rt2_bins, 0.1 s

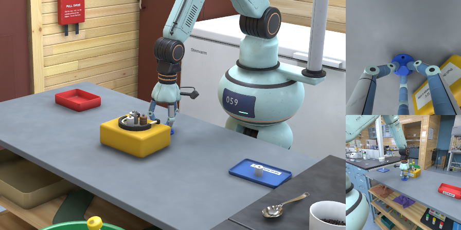R 494 -7 23, 1 0 -100, 100 7 1, 19, tips 0 -18 146, 15 8 145, -15 9 146. Base. Camera 1761 1098 680, -72 -61 -35, -66 75 5

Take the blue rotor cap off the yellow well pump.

0 128 128 128 128 128 128 218 128 125 129 132 130 129 124 130 129 128 128 128
